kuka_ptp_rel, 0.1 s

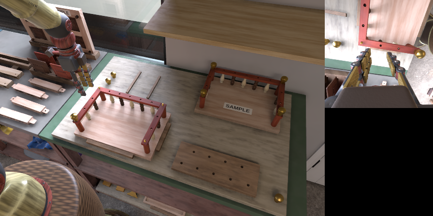R joints 3 6 33 103 0 39 90, 516 -21 975, -1 0 -100, -100 4 1, 42. Torso joints 252. Camera -93 -439 1623, 62 11 -77, 11 -99 -5

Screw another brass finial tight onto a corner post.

PTP_REL {A1 0.11, A2 1.51, A3 -0.34, A4 -1.70, A5 0.18, A6 0.52, A7 -4.16}
